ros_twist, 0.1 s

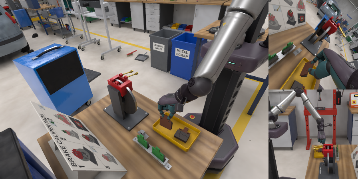R 552 36 921, 0 0 -100, 29 -96 0, 7, tips 16 31 124, 15 60 126, 7 45 63, -10 43 56, -22 42 51. Base. Camera 905 360 1450, -42 -68 -61, -81 58 -10

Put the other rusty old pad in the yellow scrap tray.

twist: {linear: {x: -0.011, y: 0.004, z: -0.110}, angular: {x: 0.04, y: -0.03, z: 0.00}}
gripper: {position: 0.000}
thumb: {thumb_x: 0.000, thumb_y: 0.000, thumb_z: 0.000}
index: {index_x: 0.000, index_y: 0.000, index_z: 0.000}
middle: {middle_x: 0.000, middle_y: 0.000, middle_z: 0.000}
ring: {ring_x: 0.000, ring_y: 0.000, ring_z: 0.000}
little: {little_x: 0.000, little_y: 0.000, little_z: 0.000}
cmd_vel: {linear: {x: 0.000, y: 0.000}, angular: {z: 0.00}}
